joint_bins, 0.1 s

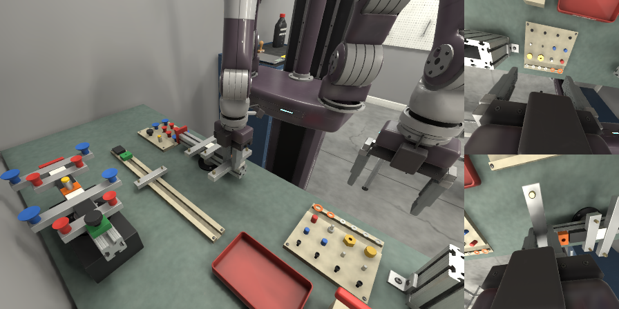R joints -37 25 29 100 -2 24 38, 354 29 114, 1 -1 -100, 2 -100 1, 23. L joints 35 7 23 114 0 36 -34, 320 371 219, 0 1 -100, 0 -100 -1, 94. Torso joints 739. Base. Camera 710 333 501, -60 -51 -61, -66 75 3

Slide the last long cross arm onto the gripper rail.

118 128 130 130 128 124 138 0 128 128 128 128 128 128 128 255 128 128 128 128
